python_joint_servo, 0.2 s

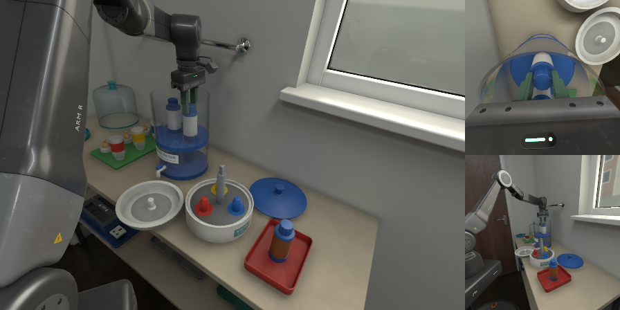R joints -65 48 54 0 78 115, 389 544 993, 0 0 -100, -77 -63 0, 31. Torso joints 435. Base. Camera 230 -166 1297, 35 76 -55, 93 -37 8
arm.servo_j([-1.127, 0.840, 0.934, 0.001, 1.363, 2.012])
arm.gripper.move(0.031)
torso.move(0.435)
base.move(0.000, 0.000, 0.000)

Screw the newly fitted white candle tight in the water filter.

arm.servo_j([-1.127, 0.840, 0.934, 0.001, 1.364, 2.018])
arm.gripper.move(0.047)
